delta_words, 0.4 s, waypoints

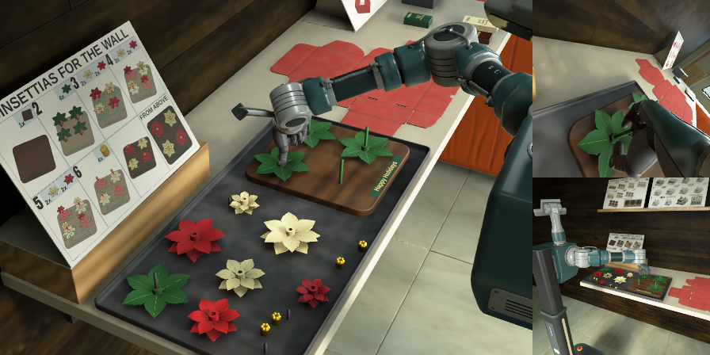R 31 908 1301, 0 100 1, 2 -1 100, 14, tips 17 26 107, 17 67 108, 6 44 73, -10 41 63, -22 41 56. Base. Camera 955, 0 60 80, 100 1 0

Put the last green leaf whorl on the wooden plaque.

R left 18 up 54 near 29 ccw 4 close 1t500500500i500500500m500500502r500499502l500499502 B500500500
